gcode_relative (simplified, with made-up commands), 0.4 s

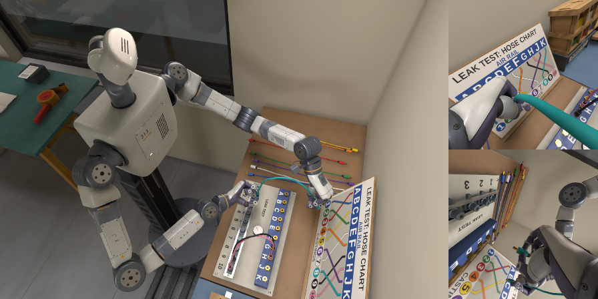R 499 49 162, 92 29 -27, -30 95 -1, 1, tips 19 36 106, 19 57 108, 6 45 63, -10 43 55, -22 42 51. L 688 66 204, -11 -36 -93, -96 29 0, 0, tips 9 -52 119, 19 -36 120, 6 -46 62, -10 -43 56, -22 -42 51. Base. Camera 679 -439 1203, -32 49 -81, 89 44 -8

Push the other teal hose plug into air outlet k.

T1 G91 G1 X0.0 Y0.0 Z0.0 A0.0 B0.0 C0.0 S0.0
M100 (base) 0.0 0.0 13.0
